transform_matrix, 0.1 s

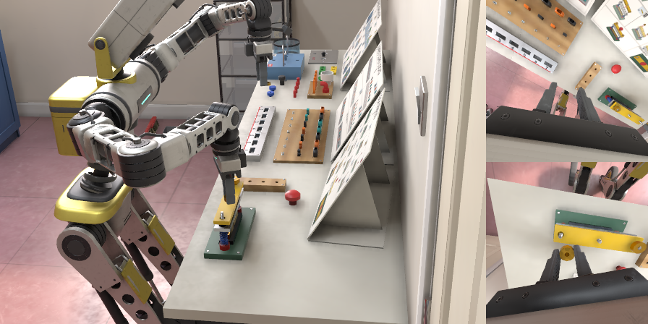R 359 -171 158, 0 0 -100, -39 92 0, 26. L 369 291 289, 0 0 -100, 35 -94 0, 39. Base. Camera 709 -1606 986, -19 87 -45, 98 19 -5
right matrix: -0.921 -0.389 0.005 0.359 -0.389 0.921 -0.001 -0.171 -0.004 -0.002 -1.000 0.158; gripper: 0.026
left matrix: 0.936 0.351 0.003 0.369 0.351 -0.936 -0.002 0.291 0.002 0.003 -1.000 0.289; gripper: 0.039
base: 0.000 0.000 0.000

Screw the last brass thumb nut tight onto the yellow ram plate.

right matrix: -0.867 -0.499 0.005 0.344 -0.499 0.867 0.000 -0.186 -0.004 -0.002 -1.000 0.162; gripper: 0.000
